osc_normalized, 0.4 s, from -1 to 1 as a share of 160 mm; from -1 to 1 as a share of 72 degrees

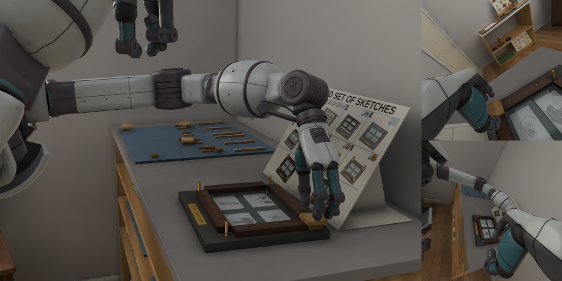R 343 -444 384, 0 0 -100, 71 71 0, 16, tips 24 32 133, 26 84 135, 8 55 93. L 712 -367 69, 0 0 -100, 15 99 0, 51, tips 21 -22 153, 30 -94 154, 5 -94 154. Base. Camera 167 -1109 427, 38 89 -24, 92 -39 0

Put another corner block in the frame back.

[0.000, 0.000, 0.000, 0.000, 0.000, 0.000, 0.72, 0.000, 0.000, 0.000, 0.000, 0.000, 0.000, 0.000, 0.000, 0.000, 0.008, 0.540, 0.161, 0.002, -0.003, 0.120, 0.05, 0.005, 0.019, 0.000, 0.000, -0.012, 0.000, 0.000, -0.016, 0.000, 0.000, 0.000, 0.000]
